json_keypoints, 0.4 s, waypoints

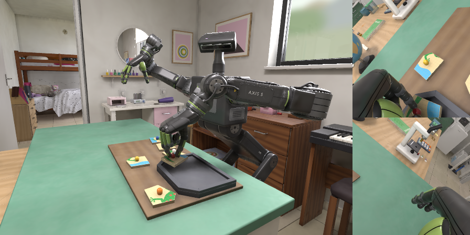R 418 -157 1054, 0 0 -100, 100 0 0, 96, tips 15 -12 123, 21 106 124, 4 106 125, -13 107 122, -28 104 102. L 496 337 863, 1 -1 -100, -91 42 -1, 1, tips 15 -35 124, 16 -58 126, 6 -44 67, -10 -41 59, -22 -40 54. Camera 777 807 1083, -51 -83 -20, -85 52 1
{"right": {"points": [417.9, -156.6, 1173.9, 359.8, -156.7, 1053.9, 475.8, -156.7, 1053.8], "thumb": [15.0, -12.0, 123.1], "index": [21.1, 105.6, 124.2], "middle": [4.0, 106.3, 125.3], "ring": [-12.5, 106.7, 121.6], "little": [-28.1, 104.4, 102.2]}, "left": {"points": [495.3, 337.5, 983.1, 486.5, 341.0, 863.0, 505.9, 332.0, 863.3], "thumb": [15.0, -34.7, 124.5], "index": [16.0, -58.1, 125.8], "middle": [6.3, -44.0, 66.8], "ring": [-9.8, -40.7, 59.5], "little": [-21.7, -40.1, 54.0]}}

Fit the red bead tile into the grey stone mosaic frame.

{"right": {"points": [417.9, -156.1, 1173.8, 359.8, -156.3, 1053.8, 475.8, -156.2, 1053.8]}, "left": {"points": [458.9, 436.0, 982.2, 454.2, 441.9, 862.0, 467.1, 426.6, 862.4], "thumb": [15.7, -41.4, 122.8], "index": [16.8, -52.1, 124.0], "middle": [6.3, -43.9, 66.5], "ring": [-9.9, -40.9, 59.2], "little": [-21.3, -40.1, 54.0]}}
